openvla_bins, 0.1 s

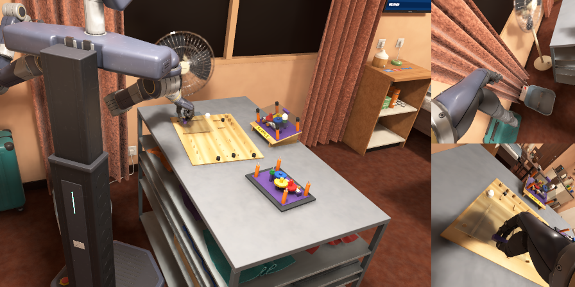R -157 -122 1852, -10 85 52, 94 -8 33, 8, tips 15 33 124, 25 56 126, 7 57 125, -10 41 58, -22 40 52. L -790 -409 1683, -10 85 51, -28 47 -84, 96, tips 15 12 123, 21 -106 124, 4 -106 125, -13 -107 122, -28 -104 102. Base. Camera 924, 10 -85 -52

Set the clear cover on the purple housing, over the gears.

137 128 117 129 128 127 0 128 128 128 128 128 128 128 128 128 128 128 128 128 128 128 128 128 128 128 128 128 255 128 128 128 128 128 128 128 128 128 128 128 128 128 128 128 128 128 128
